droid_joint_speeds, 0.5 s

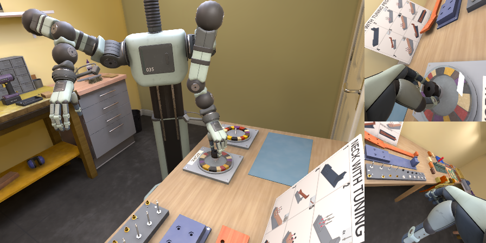R joints 140 45 49 115 57 5 -25, 519 -233 272, 0 0 -100, 100 0 0, 81, tips 13 -10 103, 18 89 104, 3 90 105, -11 90 102. L joints 119 1 16 126 37 36 40, 436 207 54, 0 -1 -100, -92 -39 0, 17, tips 13 -18 104, 12 -57 105, 6 -37 57, -8 -34 52. Torso joints 824. Base. Camera 1124 117 526, -90 -3 -43, 1 100 -9

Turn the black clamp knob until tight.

[0.00, 0.00, 0.00, 0.00, 0.00, 0.00, 0.00, 0.00, 0.000, 0.000, 0.000, 0.000, 0.000, 0.000, 0.000, 0.000, 0.000, 0.000, 0.000, 0.000, 0.08, 0.57, -0.50, 0.00, -1.56, 0.00, -2.47, 0.98, 0.000, -0.006, -0.003, 0.002, 0.008, -0.003, 0.000, -0.002, -0.006, 0.000, -0.002, -0.007, -0.001, 0.000, 0.000, 0.000]
